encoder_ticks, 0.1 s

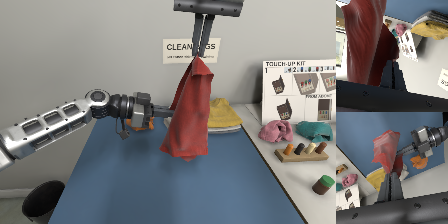R joints 119 25 -84 80 104 -104 72, 480 -104 476, 21 3 -98, 24 97 8, 2. L joints 67 28 -72 79 133 -41 -69, 525 -59 283, 7 -97 -25, 100 7 0, 2. Torso joints 437. Base. Head -5 35. Camera 128 -8 567, 82 -7 -57, -9 -100 0
3404,2336,1087,2958,3237,866,2866,2,2810,2362,1228,2950,3565,1581,1266,2,437,0,0,2048,1991,2446

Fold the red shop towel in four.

3392,2343,1098,2965,3228,868,2774,2,2841,2378,1213,2955,3553,1552,1295,0,437,0,0,2048,1991,2446
